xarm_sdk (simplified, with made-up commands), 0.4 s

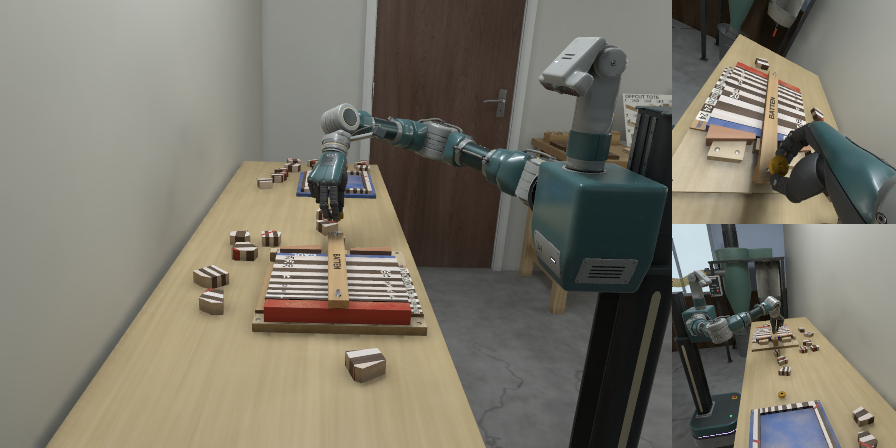R 528 -169 938, -10 2 -100, 37 93 -1, 22, tips 16 27 125, 24 65 125, 6 63 125, -10 43 56, -22 41 50. Base. Camera 554 1049 1316, -2 -95 -32, -100 1 3
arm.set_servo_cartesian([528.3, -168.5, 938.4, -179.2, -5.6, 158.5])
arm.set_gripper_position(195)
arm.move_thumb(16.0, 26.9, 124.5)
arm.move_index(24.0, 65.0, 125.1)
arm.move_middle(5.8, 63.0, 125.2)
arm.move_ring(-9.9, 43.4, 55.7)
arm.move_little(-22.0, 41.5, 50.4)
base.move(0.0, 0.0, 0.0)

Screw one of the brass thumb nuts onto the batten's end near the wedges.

arm.set_servo_cartesian([528.2, -167.2, 933.5, -179.0, -3.5, 158.4])
arm.set_gripper_position(61)
arm.move_thumb(18.4, 49.1, 118.1)
arm.move_index(21.8, 51.3, 120.6)
arm.move_middle(5.8, 56.1, 122.7)
arm.move_ring(-10.0, 43.6, 55.6)
arm.move_little(-21.3, 40.6, 51.2)
